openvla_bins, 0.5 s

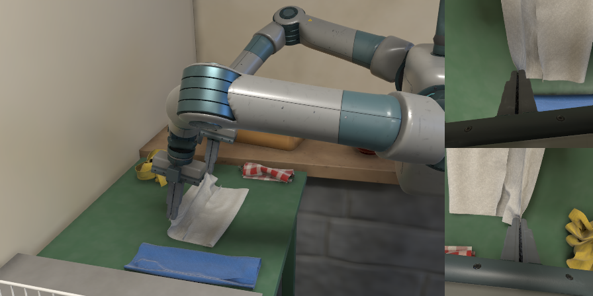R -43 67 1443, -16 88 45, -95 -27 18, 2. L -134 175 1210, -16 88 44, 95 27 -19, 2. Base. Camera 694, -4 -92 -39

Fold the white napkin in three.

161 124 114 137 116 155 0 159 125 115 137 116 156 1 128 128 128
